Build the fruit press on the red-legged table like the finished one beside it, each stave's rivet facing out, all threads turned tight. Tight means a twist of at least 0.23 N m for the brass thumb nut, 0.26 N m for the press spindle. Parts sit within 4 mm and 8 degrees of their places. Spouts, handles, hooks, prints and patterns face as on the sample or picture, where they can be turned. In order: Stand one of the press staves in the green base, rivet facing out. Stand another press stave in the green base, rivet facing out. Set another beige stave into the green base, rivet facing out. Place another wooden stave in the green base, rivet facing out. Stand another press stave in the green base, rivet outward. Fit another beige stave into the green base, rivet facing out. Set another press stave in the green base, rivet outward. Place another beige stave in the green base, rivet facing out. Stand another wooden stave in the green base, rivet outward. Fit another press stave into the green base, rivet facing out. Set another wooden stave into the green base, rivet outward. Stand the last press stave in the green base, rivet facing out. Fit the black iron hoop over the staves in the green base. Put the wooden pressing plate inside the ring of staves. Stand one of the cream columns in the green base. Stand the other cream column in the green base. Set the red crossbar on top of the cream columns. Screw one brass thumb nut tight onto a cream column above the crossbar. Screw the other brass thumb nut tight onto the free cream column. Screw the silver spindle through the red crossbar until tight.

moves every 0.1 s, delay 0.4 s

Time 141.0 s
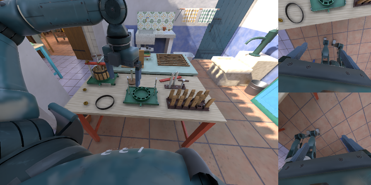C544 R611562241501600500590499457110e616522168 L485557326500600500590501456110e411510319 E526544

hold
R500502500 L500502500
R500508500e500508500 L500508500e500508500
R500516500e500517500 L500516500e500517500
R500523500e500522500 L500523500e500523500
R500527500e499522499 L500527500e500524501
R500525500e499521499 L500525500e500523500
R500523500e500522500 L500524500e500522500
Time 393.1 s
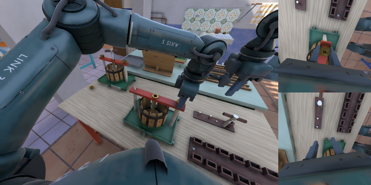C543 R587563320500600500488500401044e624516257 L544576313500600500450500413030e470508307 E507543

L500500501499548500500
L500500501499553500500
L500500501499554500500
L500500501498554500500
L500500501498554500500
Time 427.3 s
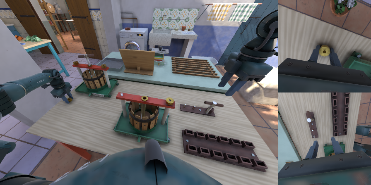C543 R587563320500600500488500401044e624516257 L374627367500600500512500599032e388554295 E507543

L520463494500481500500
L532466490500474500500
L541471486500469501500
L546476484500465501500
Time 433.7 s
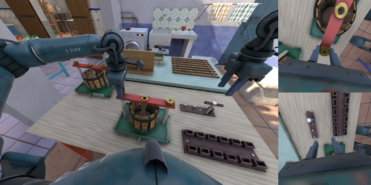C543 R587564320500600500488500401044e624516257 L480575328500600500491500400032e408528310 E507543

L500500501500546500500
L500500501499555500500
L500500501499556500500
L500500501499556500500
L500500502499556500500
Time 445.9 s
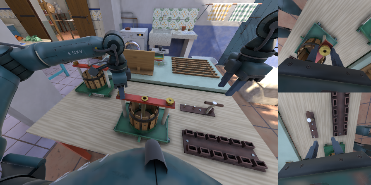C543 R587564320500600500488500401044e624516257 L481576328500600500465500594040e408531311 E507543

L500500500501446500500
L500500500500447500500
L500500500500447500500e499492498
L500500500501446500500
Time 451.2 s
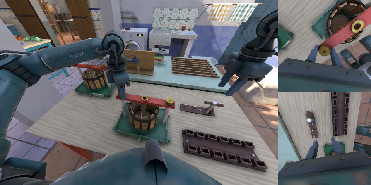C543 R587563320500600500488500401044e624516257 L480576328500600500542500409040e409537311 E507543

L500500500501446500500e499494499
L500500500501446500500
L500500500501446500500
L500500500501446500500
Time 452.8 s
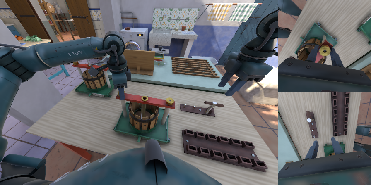C543 R587564320500600500488500401044e624516257 L481576328499600500467499594040e408531311 E507543

L500500500501447500500
L500499500501446500500
L500500500501446500500
L500500500501447500500
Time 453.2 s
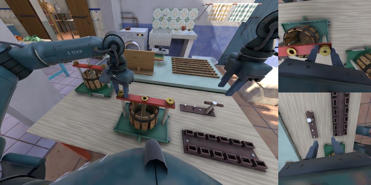C543 R587564320500600500488500401044e624516257 L480576328500600500409499542040e408530310 E507543

L500500500500447500500e501494499
L500500500500446500500
L500500500501450500500
L500500500501468500500
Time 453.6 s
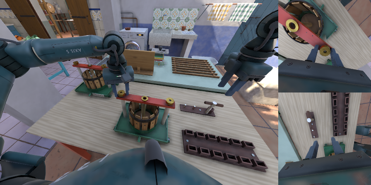C543 R587564320500600500488500401044e624516257 L480576328500600501406500466040e408527310 E507543

hold
hold
hold
L500500500500500500460
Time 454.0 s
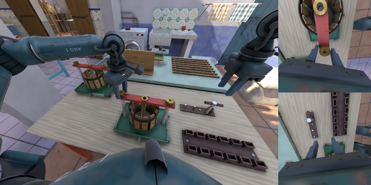C543 R587563320500600500488500401044e624516257 L481576328500600500456500410040e408525309 E507543

hold
hold
hold
hold
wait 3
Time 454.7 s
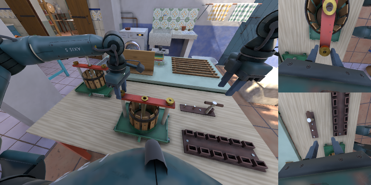C543 R587563320500600500488500401044e624516257 L480576328500600500465500406040e408525309 E507543

L500500500500512500500
L500500500499532500500
L500500500499548500500e501502501
L501500500499553500500
L501500500499553500500
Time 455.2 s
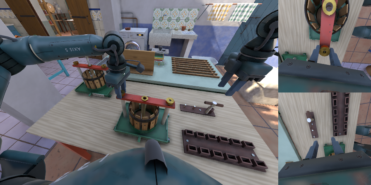C543 R587563320500600500488500401044e624516257 L480576328500600500465500406032e408525309 E507543

L501500501499553500500
L501500501499554500500
L501500500499554500500
L501500500499554500500
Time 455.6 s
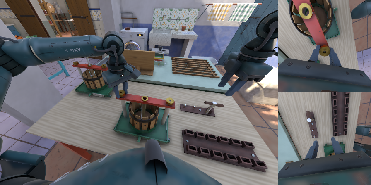C543 R587564320500600500488500401044e624516257 L480576328500600500424500434032e408526309 E507543

L501500500499554500500e502502501
L501500500499554500500
L502500500499554500500
L502500500499554500500
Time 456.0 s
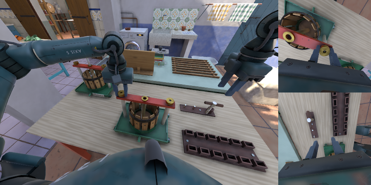C543 R587564320501600500488500401044e625516257 L480576328500600500401500516030e408529310 E507543

L502500500499554500500
L502500500499554500500
L502500500498553500500
L502500500498553500500e501502501
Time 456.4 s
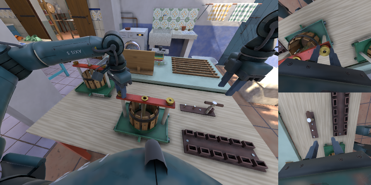C543 R587563320500600500488500401044e624516257 L480576328500600500442500581030e408531310 E507543

L502500500498554500500
L502500500498554500500
L502500499497554500500
L502500499497554500500
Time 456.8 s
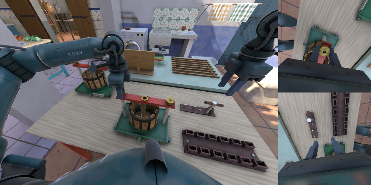C543 R587563320501600500488500401044e625516257 L480576328499600501516499599030e408533311 E507543

L502500499497554500500
L502500499498554501500e501501501
L501500499498554501500
L501500499498554501500
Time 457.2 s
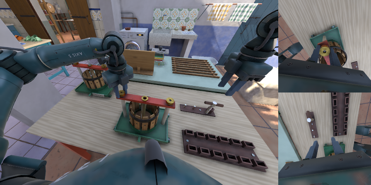C543 R587563320501600500488500401044e625516257 L480576328500600502575499566030e408534311 E507543

L501500499498554501500
L501500499498554501500
L501500499498553501500
L501500500499542501510
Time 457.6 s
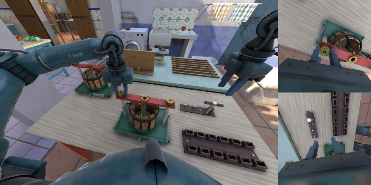C543 R587563320501600500488500401044e625516257 L480576328501600501599500483030e408536311 E507543

L501500500499521501500
L501500500499506501500
hold
L500500499500488500500
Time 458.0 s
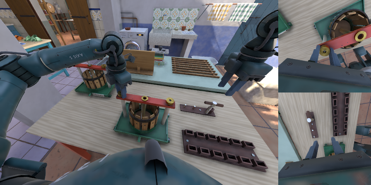C543 R587563320500600500488500401044e624516257 L480576328500600501558500419030e408538311 E507543

L500500499501467500500e498496499
L500500500501452500500
L500500500501447500500
L500500500500446500500
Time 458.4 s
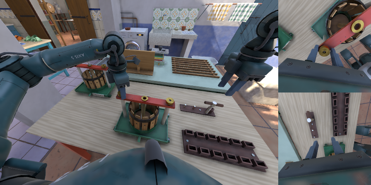C543 R587563320500600500488500401044e624516257 L481577328500600500542500409040e409538312 E507543

L500500500500446500500e499494499
L500500500501446500500
L499500500501447501500
L500500500501447500500
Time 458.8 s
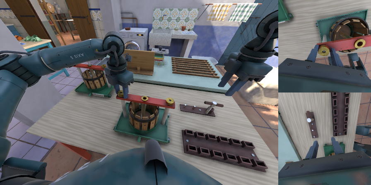C543 R587564320500600500488500401044e624516257 L481577328500600501586500449040e409537311 E507543

L500500500501446500500
L500500500501446500500
L500500500501446500500e499495499
L500500500501447500500
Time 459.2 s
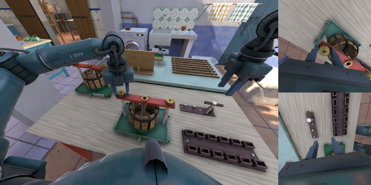C543 R587564320500600500488500401044e624516257 L481577328500600500599500515040e408535311 E507543

L500500500501447500500
L500500500501446500500
L500500500501446500500e500493499
L500500500501446500500
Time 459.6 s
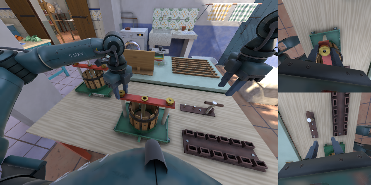C543 R587563320500600500488500401044e624516257 L481577328500600500551500586040e408534311 E507543

L500500500501447500500
L500500500500447500500
L500500500500446500500
L500500500501446500500
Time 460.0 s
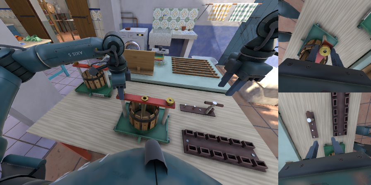C543 R587563320500600500488500401044e624516257 L480577328500600500485500599040e408532311 E507543

L500500500501446501500e500493499
L500500500501447501500
L500499500501447500500
L500500500501446500500
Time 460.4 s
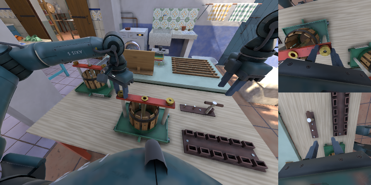C543 R587564320500600500488500401044e624516257 L480577328500600500414500551040e408530310 E507543

L500500500501446500500
L500500500501446500500e502492499
L500500500501447500500
L500500500500458500500
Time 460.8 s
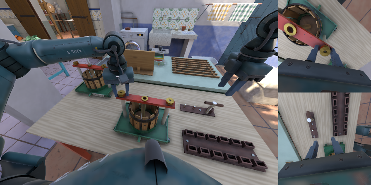C543 R587564320500600500488500401044e624516257 L480577328500600500403500476040e408528310 E507543

L500500500500479500500
hold
hold
L500500500500500500460
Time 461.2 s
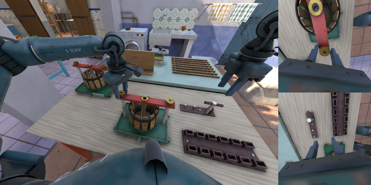C543 R587564320500600500488500401044e624516257 L480577328500600501449500414040e408526309 E507543

hold
hold
hold
L500500500500503500500
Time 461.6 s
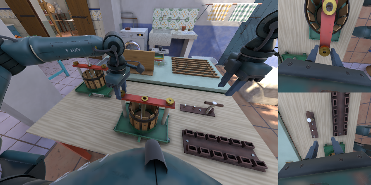C543 R587564320500600500488500401044e624516257 L480577328500600500465500406040e408525309 E507543

L500500500500520500500
L500500500499538500500
L500500500499547500500
L500500500499549500500
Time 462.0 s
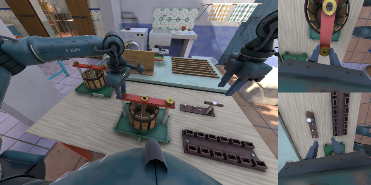C543 R587564320500600500488500401044e624516257 L480577328500600500466500406030e408525309 E507543

L501500501498549500500
L501500501498548500500e501502501
L501500501498548500500
L501500501499549501500
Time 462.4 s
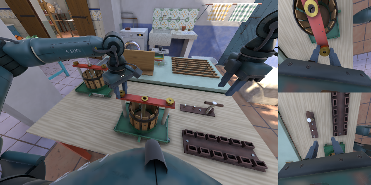C543 R587564320500600500488500401044e624516257 L480577328500600501428500431030e408527310 E507543

L501500501499549501500
L501500501499549501500
L502500501499549501500
L502500501499547501500
